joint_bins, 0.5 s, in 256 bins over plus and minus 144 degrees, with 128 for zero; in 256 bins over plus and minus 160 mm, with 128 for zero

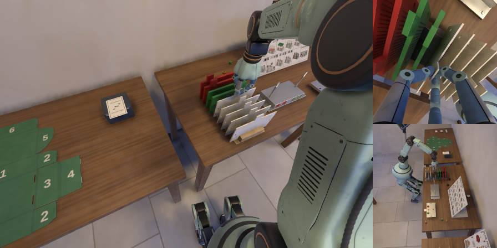R joints 12 17 91 2 61 152, 480 -104 152, 0 -1 -100, -97 -26 0, 0, tips 0 -9 145, 4 4 146, -5 5 145. Torso joints 173. Base. Head -10 56. Camera 50 197 611, 55 -10 -83, -17 -98 0

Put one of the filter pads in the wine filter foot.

133 121 125 132 134 122 99 128 128 128 128 128 128 128 128 128 128 128 128 128 128 128
